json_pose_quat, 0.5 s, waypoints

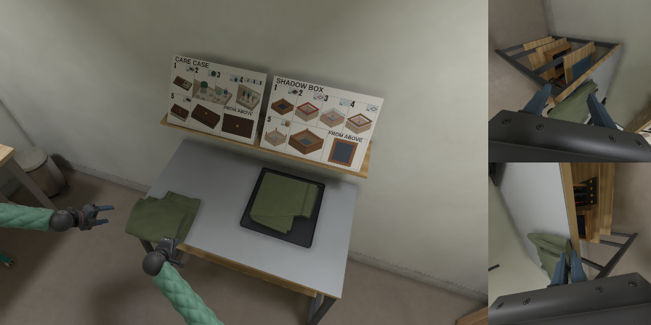R 792 -197 827, 74 6 -67, -67 -6 -74, 7. L 811 150 852, 68 -36 -64, 57 -30 77, 69. Base. Camera 314 -666 2101, 61 20 -77, 31 -95 1
{"right": {"position": [0.792, -0.197, 0.827], "rotation": [0.300, -0.673, 0.618, -0.274], "gripper": 0.007}, "left": {"position": [0.811, 0.150, 0.852], "rotation": [0.363, 0.777, 0.466, 0.218], "gripper": 0.069}, "base": [0.000, 0.000, 0.000]}

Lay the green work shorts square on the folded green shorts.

{"right": {"position": [0.792, -0.198, 0.828]}, "left": {"position": [0.737, 0.083, 0.829], "rotation": [0.479, 0.667, 0.456, 0.343]}}
